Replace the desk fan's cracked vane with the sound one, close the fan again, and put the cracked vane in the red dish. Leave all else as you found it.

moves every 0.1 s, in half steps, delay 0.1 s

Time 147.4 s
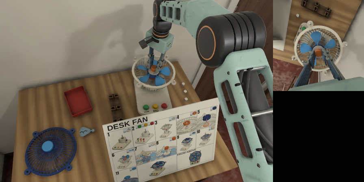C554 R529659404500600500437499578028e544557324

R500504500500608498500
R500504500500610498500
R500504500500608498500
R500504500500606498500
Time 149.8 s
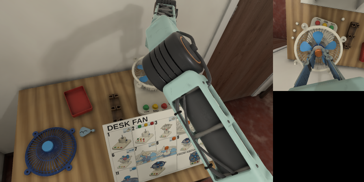C554 R529660404499600500411500454028e521569319

R500504500500576500500e488518502
R500504500498544500500
hold
R500504500500504500500
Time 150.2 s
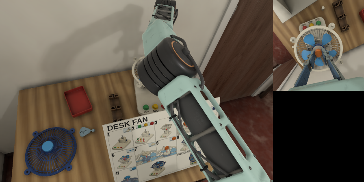C554 R529660404499600500400499498028e519571319

hold
hold
R500504500500502500518
hold
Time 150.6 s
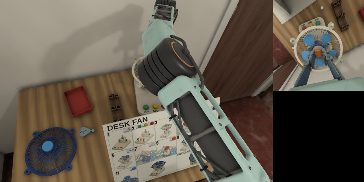C554 R529660404499600500400499498028e519571318

hold
hold
hold
hold
